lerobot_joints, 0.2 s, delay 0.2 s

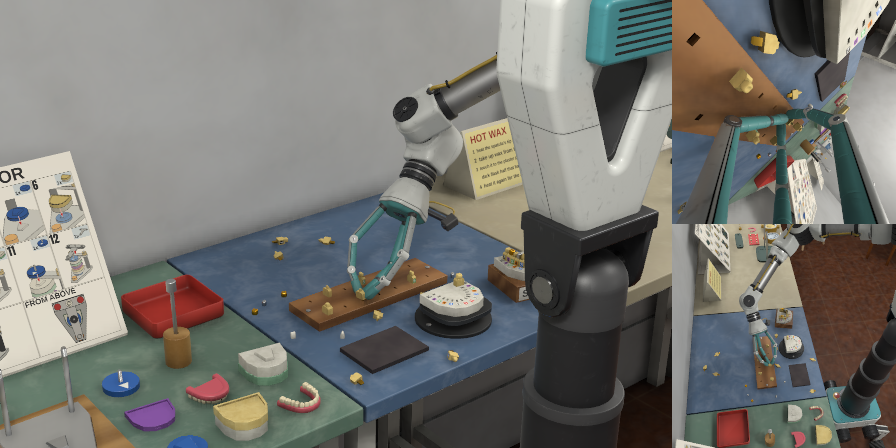R joints 72 35 -110 75 140 -51 -104, 504 -58 27, -24 69 -69, -29 62 73, 1, tips 0 1 197, 9 5 199, -10 0 198. Torso joints 515. Base. Camera -753 878 869, 74 -52 -42, -58 -82 -1
{"j1.pos": 72.1, "j2.pos": 34.5, "j3.pos": -110.0, "j4.pos": 74.6, "j5.pos": 140.0, "j6.pos": -50.6, "j7.pos": -104.3, "grip.pos": 1, "thumb_x.pos": 0.0, "thumb_y.pos": 0.6, "thumb_z.pos": 196.6, "index_x.pos": 9.4, "index_y.pos": 5.1, "index_z.pos": 199.2, "middle_x.pos": -9.5, "middle_y.pos": 0.2, "middle_z.pos": 198.2, "t1.pos": 515.0, "forward.pos": 0.0, "left.pos": 0.0, "turn_left.pos": 0.0}

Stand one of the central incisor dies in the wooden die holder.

{"j1.pos": 72.1, "j2.pos": 34.5, "j3.pos": -110.1, "j4.pos": 74.7, "j5.pos": 139.9, "j6.pos": -50.3, "j7.pos": -104.2, "grip.pos": 9, "thumb_x.pos": 0.0, "thumb_y.pos": -16.6, "thumb_z.pos": 199.6, "index_x.pos": 14.5, "index_y.pos": 8.0, "index_z.pos": 199.2, "middle_x.pos": -14.5, "middle_y.pos": 8.1, "middle_z.pos": 199.1, "t1.pos": 514.9, "forward.pos": 0.0, "left.pos": -0.1, "turn_left.pos": 0.0}
